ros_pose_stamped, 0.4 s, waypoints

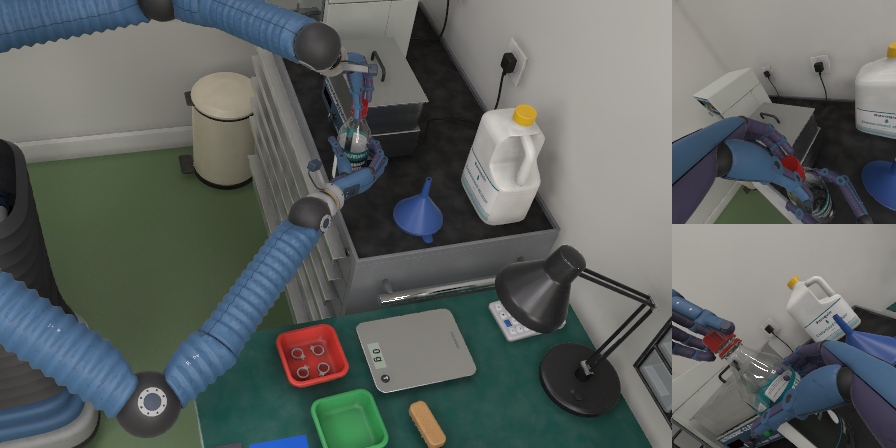R 923 -73 958, 23 97 0, 97 -23 0, 69, tips 15 -1 146, 23 82 142, 6 83 142, -10 85 138. L 924 -82 1073, 28 -16 -95, -53 -84 -2, 53, tips 15 -7 144, 23 -75 143, 6 -75 142, -10 -76 138. Camera 411 -1233 2100, 27 61 -74, 95 -28 12
right_pose: {position: {x: 0.9227, y: -0.0734, z: 0.9583}, orientation: {x: -0.553, y: -0.440, z: -0.554, w: 0.440}}
right_gripper: {position: 0.0689}
right_thumb: {thumb_x: 0.0147, thumb_y: -0.0010, thumb_z: 0.1459}
right_index: {index_x: 0.0234, index_y: 0.0825, index_z: 0.1424}
right_middle: {middle_x: 0.0061, middle_y: 0.0834, middle_z: 0.1420}
right_ring: {ring_x: -0.0100, ring_y: 0.0853, ring_z: 0.1375}
left_pose: {position: {x: 0.9237, y: -0.0821, z: 1.0733}, orientation: {x: 0.947, y: -0.276, z: 0.160, w: 0.036}}
left_gripper: {position: 0.0531}
left_thumb: {thumb_x: 0.0150, thumb_y: -0.0070, thumb_z: 0.1439}
left_index: {index_x: 0.0232, index_y: -0.0750, index_z: 0.1425}
left_middle: {middle_x: 0.0056, middle_y: -0.0752, middle_z: 0.1424}
left_ring: {ring_x: -0.0104, ring_y: -0.0759, ring_z: 0.1378}

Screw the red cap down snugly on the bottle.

right_pose: {position: {x: 0.9233, y: -0.0734, z: 0.9583}, orientation: {x: -0.553, y: -0.438, z: -0.554, w: 0.442}}
right_gripper: {position: 0.0538}
right_thumb: {thumb_x: 0.0155, thumb_y: 0.0258, thumb_z: 0.1486}
right_index: {index_x: 0.0219, index_y: 0.0618, index_z: 0.1382}
right_middle: {middle_x: 0.0059, middle_y: 0.0726, middle_z: 0.1396}
right_ring: {ring_x: -0.0106, ring_y: 0.0795, ring_z: 0.1372}
left_pose: {position: {x: 0.9266, y: -0.0830, z: 1.0749}, orientation: {x: 0.961, y: -0.277, z: 0.023, w: 0.003}}
left_gripper: {position: 0.0538}
left_thumb: {thumb_x: 0.0149, thumb_y: -0.0054, thumb_z: 0.1440}
left_index: {index_x: 0.0232, index_y: -0.0752, index_z: 0.1425}
left_middle: {middle_x: 0.0055, middle_y: -0.0750, middle_z: 0.1424}
left_ring: {ring_x: -0.0103, ring_y: -0.0752, ring_z: 0.1377}
